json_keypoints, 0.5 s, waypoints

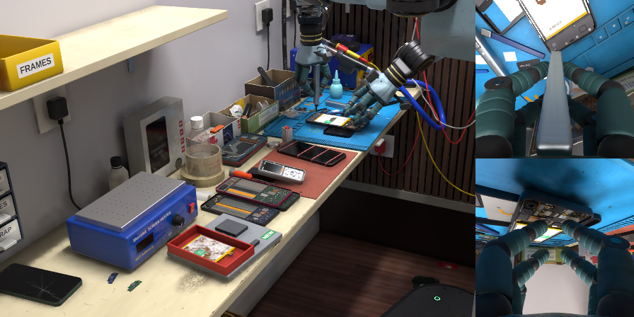R 377 -26 44, 54 46 -70, -65 76 0, 14, tips 19 -15 131, 19 15 131, -19 15 131, -19 -14 131. L 526 -38 82, -1 -2 -100, 33 94 -3, 7, tips 18 13 131, 19 -10 131, -19 -5 130, -19 6 130. Base. Camera -528 1255 645, 66 -62 -42, -70 -71 -5
{"right": {"points": [312.9, -81.8, 128.5, 388.5, -38.9, 44.0, 366.4, -13.4, 44.0], "thumb": [18.5, -14.8, 131.3], "index": [18.6, 15.1, 131.2], "middle": [-18.6, 14.6, 130.8], "ring": [-18.6, -14.4, 130.9]}, "left": {"points": [527.3, -34.9, 201.6, 530.8, -25.1, 81.3, 522.0, -50.5, 81.9], "thumb": [18.0, 12.7, 131.0], "index": [18.6, -10.4, 130.8], "middle": [-18.6, -4.6, 129.7], "ring": [-18.6, 5.5, 130.4]}, "base": [0.0, 0.0, 0.000]}

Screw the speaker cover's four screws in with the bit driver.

{"right": {"points": [313.5, -82.1, 123.0, 389.6, -41.4, 37.6, 365.3, -13.1, 37.5], "thumb": [19.6, -15.9, 131.3], "index": [18.6, 16.8, 132.7], "middle": [-18.6, 14.9, 131.0], "ring": [-18.6, -14.8, 131.1]}, "left": {"points": [528.9, -29.6, 191.4, 528.8, -23.0, 71.1, 527.0, -42.9, 71.7], "thumb": [19.1, -3.2, 123.6], "index": [19.6, 15.6, 115.8], "middle": [-18.6, 15.2, 118.1], "ring": [-18.6, -15.5, 118.3]}, "base": [-0.1, -0.1, 0.000]}
